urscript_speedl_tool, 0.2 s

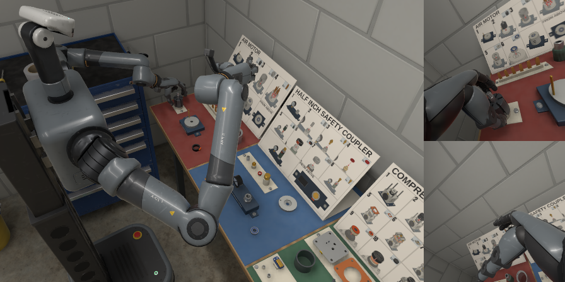R 63 574 903, -18 32 93, 98 5 17, 96, tips 17 -13 122, 29 106 123, 6 107 125, -18 107 121. L -162 977 1247, 27 96 2, -70 21 -68, 59, tips 17 -9 124, 27 -85 125, 6 -85 125, -13 -40 67. Base. Camera 1861, 0 71 70, 100 0 0

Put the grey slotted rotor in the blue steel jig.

speedl(in_tool([0.000, 0.000, 0.000, 0.00, 0.00, 0.00]), a=5) # right
rq_move(0) # right
set_thumb([0.000, 0.000, 0.000]) # right
set_index([0.000, 0.000, 0.000]) # right
set_middle([0.000, 0.000, 0.000]) # right
set_ring([0.000, 0.000, 0.000]) # right
speedl(in_tool([-0.007, 0.008, 0.050, 0.00, 0.00, 0.00]), a=5) # left
rq_move(98) # left
set_thumb([0.000, 0.000, 0.000]) # left
set_index([0.000, 0.000, 0.000]) # left
set_middle([0.000, 0.000, 0.000]) # left
set_ring([0.000, 0.000, 0.000]) # left
set_base([0.000, 0.000, 0.00])
